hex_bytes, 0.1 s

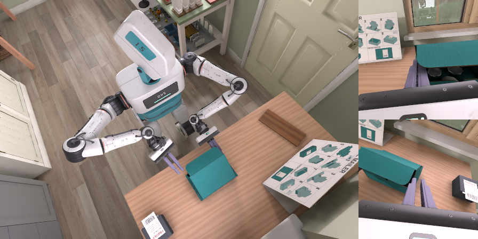R -90 998 161, 55 60 -58, -68 -8 -73, 14. L 142 1067 237, 54 20 -82, -82 -6 -56, 2. Base. Camera 1954, -8 91 40, 100 9 0

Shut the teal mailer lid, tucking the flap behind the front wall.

85B7B17F88937C8738E4C800800800800800800FFF800800800
